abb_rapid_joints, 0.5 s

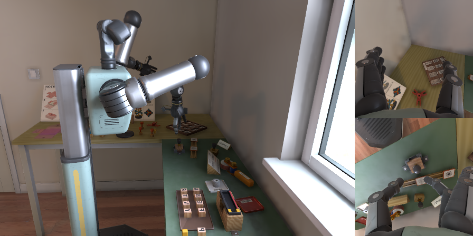R joints 110 -3 -102 102 -70 12 138, 414 112 143, 6 6 -100, 52 85 8, 44, tips 0 -32 145, 23 100 132, 0 30 147, -23 100 132. L joints 158 7 93 139 77 -14 -151, 401 568 391, 87 28 -40, 20 -95 -23, 126, tips 0 76 145, 23 -74 147, 0 -74 147, -23 -74 147. Torso joints 699. Base. Camera 34 -1100 627, 28 91 -31, 96 -29 2
T_ROB_R: MoveAbsJ [109.7,-3.2,-102.5,102.3,-70.2,11.8,137.9], vmax, fine, tool0;
T_ROB_R: g_MoveTo 44.0;
T_ROB_R: Set_thumb [0.0,-31.9,145.1];
T_ROB_R: Set_index [23.0,99.9,131.7];
T_ROB_R: Set_middle [0.0,29.8,146.5];
T_ROB_R: Set_ring [-23.0,100.0,131.6];
T_ROB_L: MoveAbsJ [158.1,6.7,92.7,138.8,76.5,-14.1,-151.3], vmax, fine, tool0;
T_ROB_L: g_MoveTo 126.1;
T_ROB_L: Set_thumb [0.0,75.7,144.9];
T_ROB_L: Set_index [23.0,-74.1,146.5];
T_ROB_L: Set_middle [0.0,-74.1,146.5];
T_ROB_L: Set_ring [-23.0,-74.1,146.5];
Set_torso [698.7];
Set_base [0.0,0.0,0.0];

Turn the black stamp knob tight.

T_ROB_R: MoveAbsJ [112.4,7.7,-98.5,125.8,-67.6,-2.4,150.8], vmax, fine, tool0;
T_ROB_R: g_MoveTo 44.1;
T_ROB_R: Set_thumb [0.0,-31.8,145.2];
T_ROB_R: Set_index [23.0,102.7,129.0];
T_ROB_R: Set_middle [0.0,29.1,146.4];
T_ROB_R: Set_ring [-23.0,103.0,128.5];
T_ROB_L: MoveAbsJ [157.9,7.0,92.9,138.6,76.4,-14.3,-151.2], vmax, fine, tool0;
Set_base [0.0,-0.2,0.0];
